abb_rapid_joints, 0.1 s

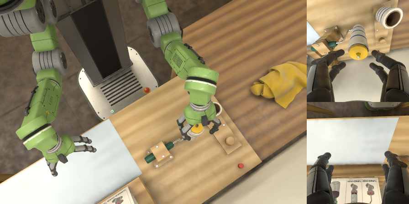R joints 23 -37 83 81 119 155 3, 421 -320 160, 21 0 -98, 0 100 0, 126, tips 18 -74 147, 18 74 147, -18 74 147, -18 -74 147. L joints -12 -3 72 61 128 140 32, 576 84 211, 33 -10 -94, 29 96 0, 65, tips 19 40 146, 18 -41 147, -18 -40 147, -18 40 146. Torso joints 711. Base. Camera 638 -122 1135, -23 14 -96, 53 85 -1
T_ROB_R: MoveAbsJ [23.0,-36.8,83.0,80.6,118.5,155.5,3.0], vmax, fine, tool0;
T_ROB_R: g_MoveTo 126.1;
T_ROB_R: Set_thumb [18.4,-73.8,146.7];
T_ROB_R: Set_index [18.4,73.7,146.7];
T_ROB_R: Set_middle [-18.4,73.7,146.7];
T_ROB_R: Set_ring [-18.4,-73.7,146.7];
T_ROB_L: MoveAbsJ [-12.0,-3.0,71.6,60.7,127.9,140.0,32.2], vmax, fine, tool0;
T_ROB_L: g_MoveTo 65.1;
T_ROB_L: Set_thumb [18.9,40.3,146.3];
T_ROB_L: Set_index [18.4,-40.7,146.7];
T_ROB_L: Set_middle [-18.4,-39.6,146.5];
T_ROB_L: Set_ring [-18.4,39.7,146.5];
Set_torso [711.3];
Set_base [0.0,0.0,0.0];

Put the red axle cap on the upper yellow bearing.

T_ROB_L: MoveAbsJ [-11.9,-2.7,72.1,60.1,127.6,140.6,31.7], vmax, fine, tool0;
T_ROB_L: g_MoveTo 64.3;
T_ROB_L: Set_thumb [18.9,40.2,146.1];
T_ROB_L: Set_index [18.4,-40.1,146.7];
T_ROB_L: Set_middle [-18.4,-40.1,147.1];
T_ROB_L: Set_ring [-18.4,39.8,147.0];
Set_base [-0.1,-0.1,0.0];
